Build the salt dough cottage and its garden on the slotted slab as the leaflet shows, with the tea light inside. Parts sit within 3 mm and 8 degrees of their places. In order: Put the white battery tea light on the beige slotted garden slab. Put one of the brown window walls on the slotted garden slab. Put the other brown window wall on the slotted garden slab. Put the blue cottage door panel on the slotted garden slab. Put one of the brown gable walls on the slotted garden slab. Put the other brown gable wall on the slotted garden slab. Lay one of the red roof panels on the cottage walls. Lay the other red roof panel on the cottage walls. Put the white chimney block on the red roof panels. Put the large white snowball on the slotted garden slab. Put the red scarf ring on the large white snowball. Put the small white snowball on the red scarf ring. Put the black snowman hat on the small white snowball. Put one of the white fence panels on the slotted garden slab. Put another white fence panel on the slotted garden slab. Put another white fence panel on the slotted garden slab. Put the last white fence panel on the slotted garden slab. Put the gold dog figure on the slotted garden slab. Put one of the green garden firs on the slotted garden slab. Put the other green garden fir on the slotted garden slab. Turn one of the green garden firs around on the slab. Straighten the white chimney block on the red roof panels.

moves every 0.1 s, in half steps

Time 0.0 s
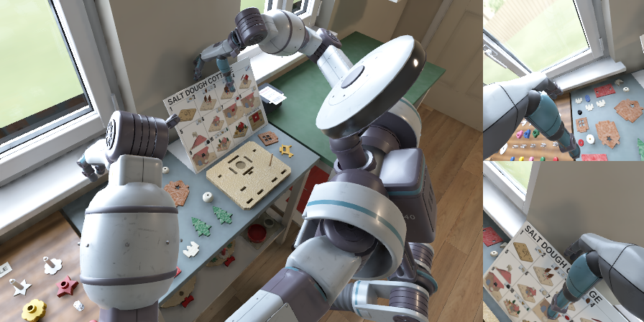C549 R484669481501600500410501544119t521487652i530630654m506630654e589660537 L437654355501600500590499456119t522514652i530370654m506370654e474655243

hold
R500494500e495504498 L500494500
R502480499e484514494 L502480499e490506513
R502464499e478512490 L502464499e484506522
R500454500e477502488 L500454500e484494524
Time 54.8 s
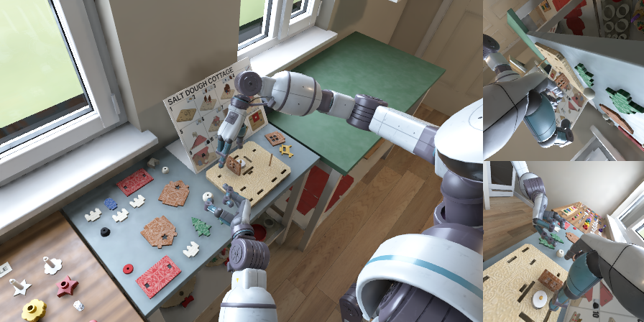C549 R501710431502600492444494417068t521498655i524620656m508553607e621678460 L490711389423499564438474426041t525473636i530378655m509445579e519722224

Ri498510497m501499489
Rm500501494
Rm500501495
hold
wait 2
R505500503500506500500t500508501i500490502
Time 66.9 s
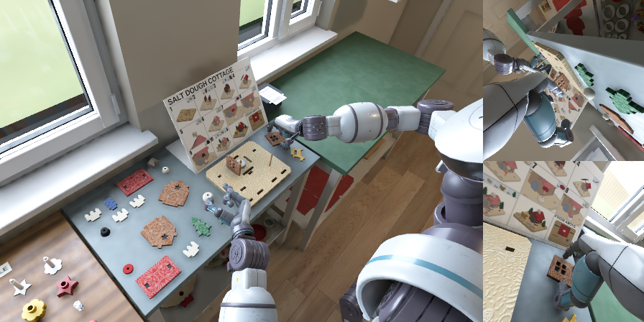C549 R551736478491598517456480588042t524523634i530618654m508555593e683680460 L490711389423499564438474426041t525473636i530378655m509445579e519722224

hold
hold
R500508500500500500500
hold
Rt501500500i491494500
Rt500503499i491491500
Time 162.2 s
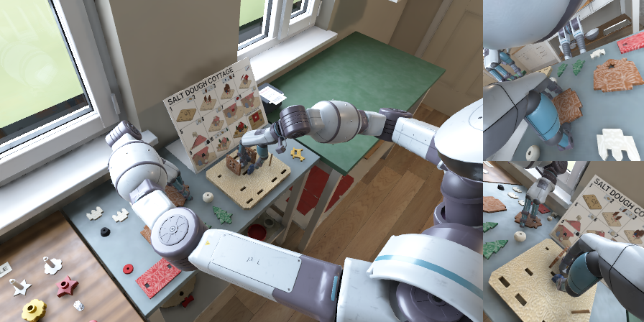C549 R520718429500600494411502546021t522537653i530579655m505578654e649691459 L449734407509600497403509523054t523480639i531364651m509446593e475667326

L502496499501500502500
hold
hold
Li499507503
Li500503501
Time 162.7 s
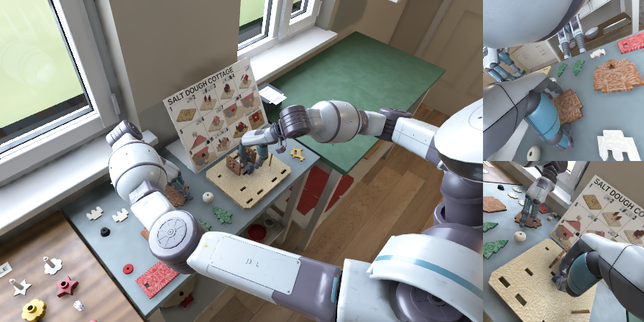C549 R520718429500600494411502546021t522537653i530579655m505578654e649691459 L449734407508600498403508523054t523480639i531364651m509446593e475667325

Li500508503
Li501506502
hold
Li501505502
Li501507502
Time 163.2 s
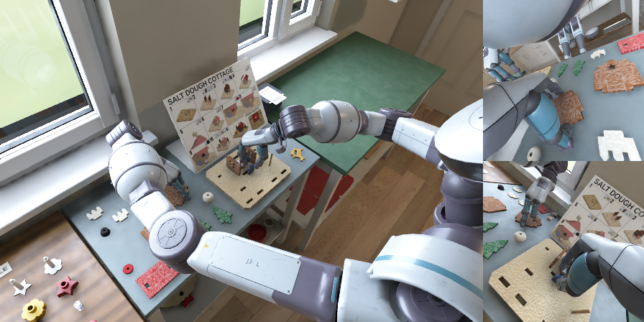C549 R520718429500600494411502546021t522537653i530579655m505578654e649691459 L449733407508600498403509523050t523480639i531373654m509446593e475667325

hold
L500502500t500499500
hold
Li500503501
Lt501498499
hold
L500500500
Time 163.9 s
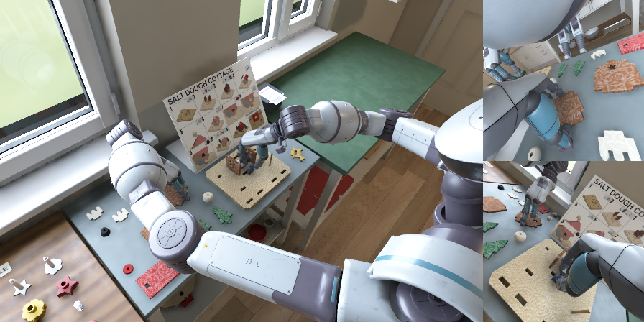C549 R520718429500600494411502546021t522537653i530579655m505578654e649691459 L449733407508600498403508523049t523481639i532375655m509446593e474667325

L500498500
L500494500
L500490500
L500488500
L500488500
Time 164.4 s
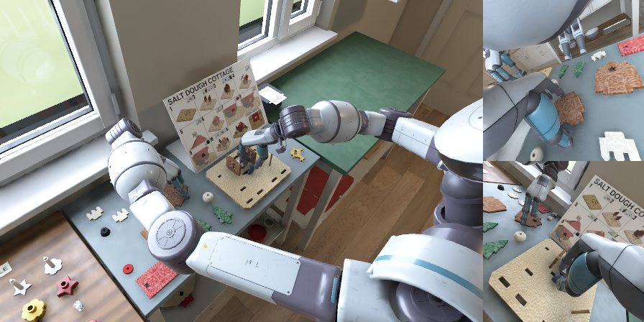C549 R520718429500600494411502546021t522537653i530579655m505578654e649691459 L449731407508600498403508523048t524480639i532377656m509446593e474667325

L500486500i500503501e496488498
L500480500i500503501e495486497
L500474500e493486495
L500474500
L500482500
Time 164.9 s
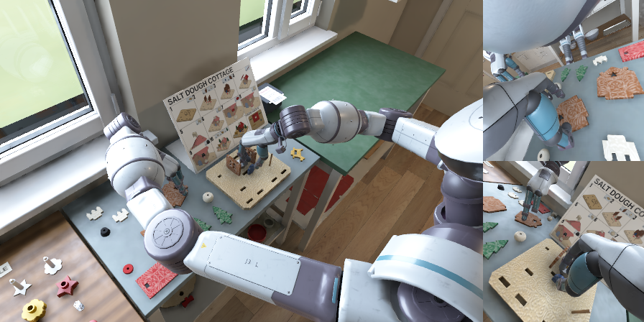C549 R520718429500600494411502546021t522537653i530579655m505578654e649691459 L449726407508600498403508523045t524479639i532382657m509446593e473664324

hold
hold
hold
hold
L498500491500494500500
L496498483500488500500
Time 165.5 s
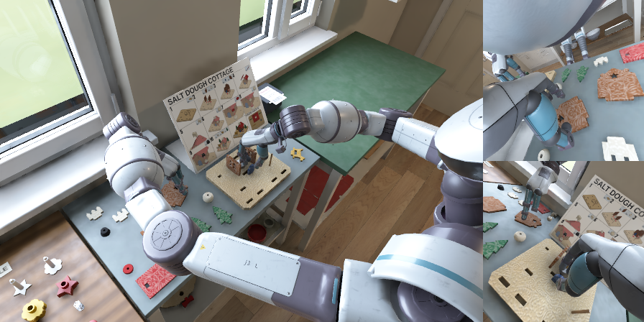C549 R520718429500600494411502546021t522537653i530579655m505578654e649691459 L449725406508600498402508521044t524479638i532383657m509446593e472664323

L493498467500478500500
L492498457500470497500
L489498449500464497500
L490498448500464497500
L490498448502464499500e483508402
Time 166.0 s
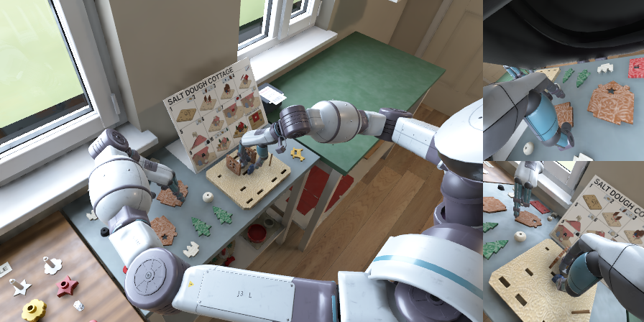C549 R520718428500600494411502546021t522537653i530579655m505578654e649691459 L447725395509600500401509493044t524479638i532383657m509446593e467667303

L490498448502464499500e486506402
L490496448502462496500e490506401
L492498447502462496500
L489496447502464499500
L490496448502464499500
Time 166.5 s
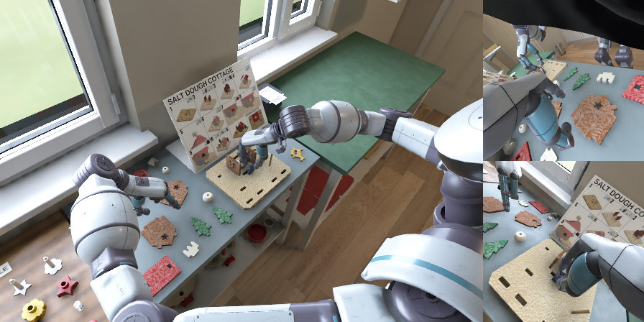C549 R520718429500600494411502546021t522537653i530579655m505578654e649691459 L445724383509600503407509464044t524479638i532383657m509446593e465669278

L492496447500464497500
L490498448500464497500
L490498448502464499500
L493502451502464499500e512488412
L492508457502470499500e512486424
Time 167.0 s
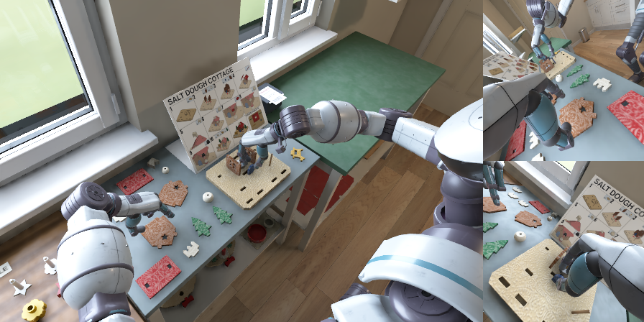C549 R520718429500600494411502546021t522537653i530579655m505578654e649691459 L443724370509599506424510436044t524479638i532383657m509446593e467667255

L494516465502476499500
L496526480502486499500
L498526491
L500518500
L501506502500500500500
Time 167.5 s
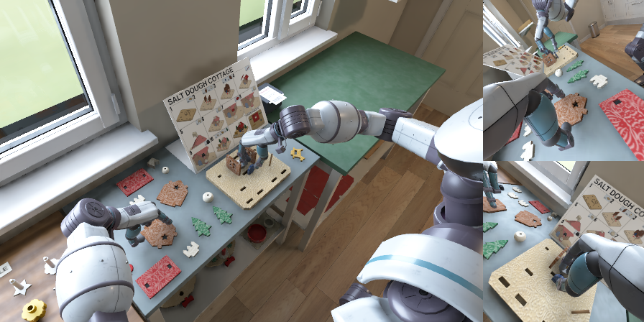C549 R520718429500600494411502546021t522537653i530579655m505578654e649691459 L442729365509599507432511428044t524479638i532383657m509446593e469667247

hold
hold
L500500500
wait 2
Li498492498
hold
Li499492498
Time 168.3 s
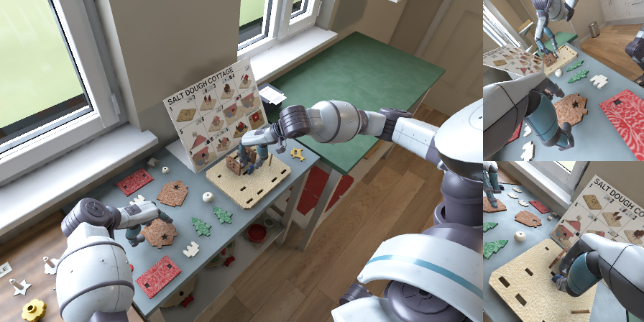C549 R520718429500600494411502546021t522537653i530579655m505578654e649691459 L442729365509599507432511428047t524479638i530378656m509446593e469668247

Li500492497
Li500492497
Li501489496
Li500491497
Li500494498
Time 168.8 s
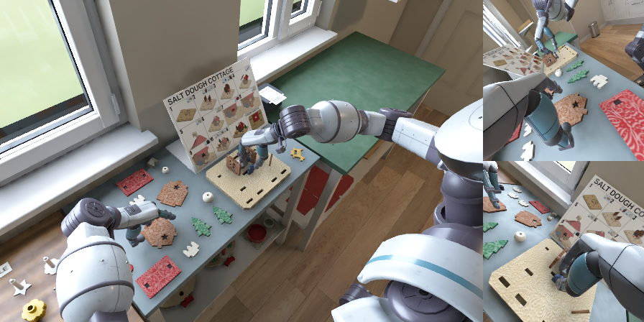C549 R520718429500600494411502546021t522537653i530579655m505578654e649691459 L442729365509599507432511428054t524479639i531363651m509446593e469667247

hold
Li500498499
hold
hold
L500506500
L500512500
